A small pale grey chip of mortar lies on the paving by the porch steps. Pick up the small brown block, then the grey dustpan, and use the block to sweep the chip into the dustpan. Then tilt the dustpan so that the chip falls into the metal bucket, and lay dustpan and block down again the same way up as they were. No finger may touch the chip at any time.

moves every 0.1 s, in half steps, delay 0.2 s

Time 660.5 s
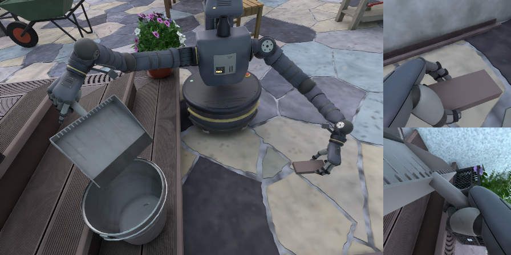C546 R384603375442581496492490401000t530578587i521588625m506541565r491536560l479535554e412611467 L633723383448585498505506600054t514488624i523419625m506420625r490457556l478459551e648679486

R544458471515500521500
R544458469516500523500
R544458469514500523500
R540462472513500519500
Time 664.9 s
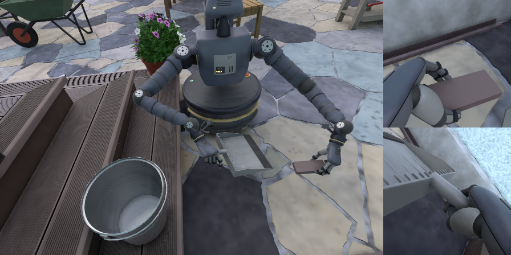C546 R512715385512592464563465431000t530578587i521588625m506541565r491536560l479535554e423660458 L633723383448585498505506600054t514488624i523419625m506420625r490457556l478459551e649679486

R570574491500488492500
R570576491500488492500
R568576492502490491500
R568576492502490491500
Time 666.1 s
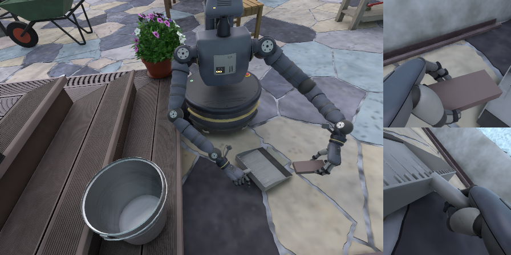C546 R546758381527591469571460442000t530578587i521588625m506541565r491536560l479535554e460687454 L633723383448585498505506600054t514488624i523419625m506420625r490457556l478459551e649679486

hold
hold
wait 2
Lt505464491
hold
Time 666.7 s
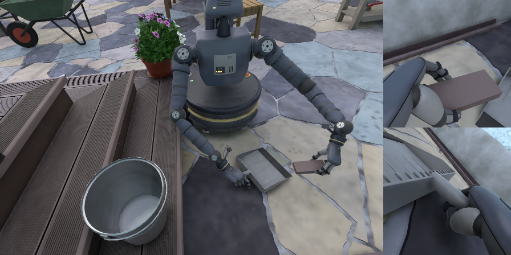C546 R546762382528591470570459442000t530578587i521588625m506541565r491536560l479535554e463689455 L633723383448585498505506600054t514488624i523419625m506420625r490457556l478459551e648679486

R498498499
hold
hold
hold
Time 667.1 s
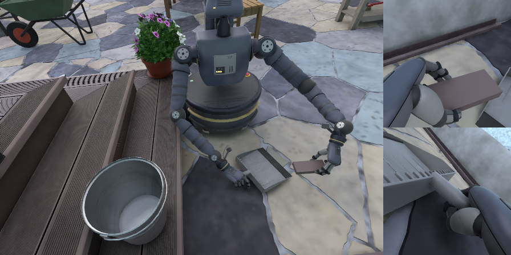C546 R546762382528591470570459442000t530578587i521588625m506541565r491536560l479535554e463689455 L633723383448585498505506600054t515488624i523419625m506420625r490457556l478459551e648679486

R500502500500500500500m500500499r499501499l500502500
Rt500500499r500500499l500501500
R500496502502500501500t500499501i500501500m500501500r500501500l500500501
R500490502505500503500t500498502i500503500m500502501r500501500l499500501
R500486500507500502500t500497502i500505500r500502500l499500501
R498484500507500502500t500488513i500507500m500502511r499501510l499499510
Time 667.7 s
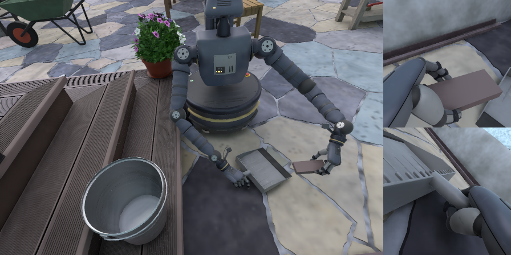C546 R546762382527592471571460442000t530577587i521588625m506541566r491535561l479536554e463689455 L633723383448585498505506600054t515488624i523419625m506420625r490457556l478459551e648679486

R498484500505500503500t495464530i500511500m499522544r497521546l500506537
R499486502505500503500t492454532i500508500m498539553r496549556l499524551
R500488502507500502500t492458522i500502500m499553541r498558541l499549542
R500486502507500502500t490461509i500496500m499528516r500532515l498554516
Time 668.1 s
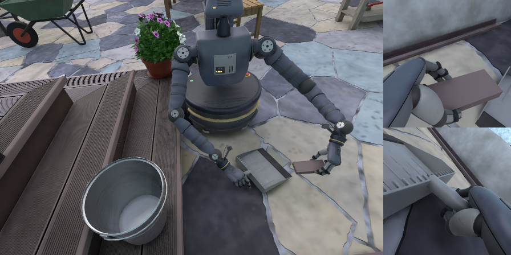C546 R545759382525594475572465440002t528556609i521599626m505548597r489541593l475534580e461683450 L633723383448585498505506600054t515488624i523419625m506420625r490457556l478459551e648679486

R499486502507500504500t492475503i500494500m500510504r501510502l495530502
R496488501t495482501i500494500m500499501r500500501l497512498
R498494500502500501500t496488500i500494500
Rt499495500i500494500m500501500
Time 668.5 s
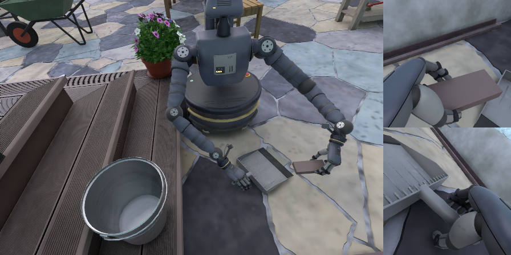C546 R545756383523595480573470438064t517512625i521595626m504587625r488587621l473589609e460677446 L633723383448585498505506600054t515488624i523419625m506420625r490457556l478459551e648679486

Rt499498500r500501500
hold
Rm500501500
hold
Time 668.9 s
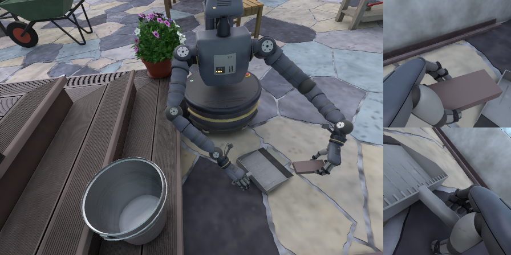C546 R545756383522595480573470438068t515505625i521588626m504588625r488588621l473590609e460676446 L633723383448585498505506600054t515488624i523419625m506420625r490457556l478459551e648679486

R498496500
R493474506
R488450509e464462488 L494496501
R482434511e455450486 L457484509500502502500
R478426510502502500500e452448489 L418474518500506502500
R466418504506508499500 L399468523500508502500
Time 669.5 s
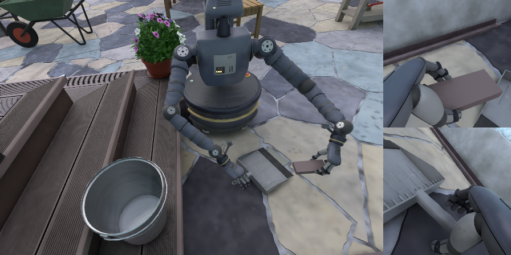C546 R544750384522595480573470438068t515505625i521588626m504588625r488588621l473590609e456673445 L632723383448585498505506600054t515488624i523419625m506420625r490457556l478459551e649679486

R456410498506512499500 L398466521500508502500
R449406494507514496500 L398466521500510502500
R447406494507516496500 L398466521500510502500
R447404494507516496500 L396468521500508502500
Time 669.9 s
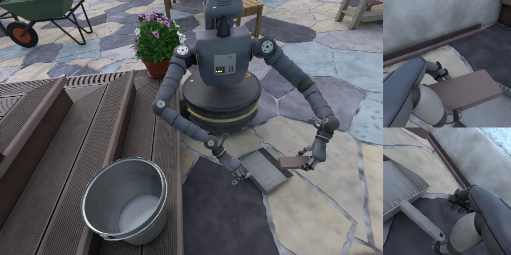C546 R537733385522596481569471433068t515505625i521588626m504588625r488588621l473590609e444661443 L612717387447585501510505599054t515488624i523419625m506420625r490457556l478459551e650680490

R447404494507516496500e455422509 L396468521500508502500
R447406493508516498500e458418512 L398468521500510502500
R449406492508516498500 L398466521500510502500
R447406493507516496500 L398466521500508502500
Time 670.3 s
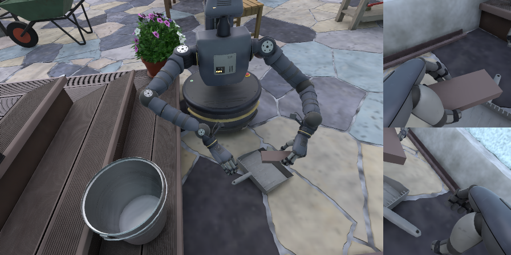C546 R525712384523596483559473424068t515505625i521588626m504588625r488588621l473590609e432646445 L590710392446584504516505599054t515488624i523419625m506420625r490457556l478459551e647682488

R445406493507514496500 L398466521500508502500
R444408491507514496500 L398468521500508502500
R442408490507516496500e469444532 L398468521500510502500
R437412487508518498500e471448534 L397472523500510502500
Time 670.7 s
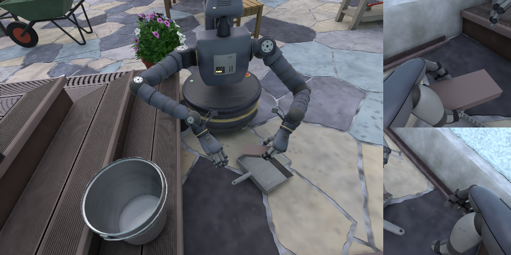C546 R512689382524596486548476416068t515505625i521588626m504588625r488588621l473590609e422629452 L565702397446584509523505597054t515488624i523419625m506420625r490457556l478459551e639685480

R435414485510518498500e475458533 L397474523500508502500
R432418482509518496500e479470530 L397478523500508502500
R429420478507518496500e479476530 L397482525500508502500
R424426475507518496500e483480525 L398488527500510502500
